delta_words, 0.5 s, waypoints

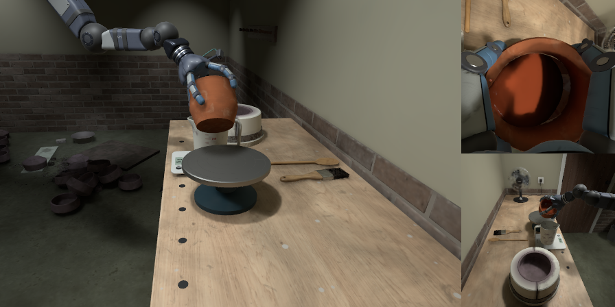R -30 188 811, 62 64 -46, -46 -17 -87, 135, tips 0 -66 149, 62 1 147, 0 85 145, -80 1 148. Base. Camera 1229, 1 39 92, 100 -3 0

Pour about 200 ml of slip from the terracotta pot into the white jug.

R right 4 up 1 away 3 tipnear 5 ccw 3 tipright 1 close 15t501523500i454500492m493457505r544514502
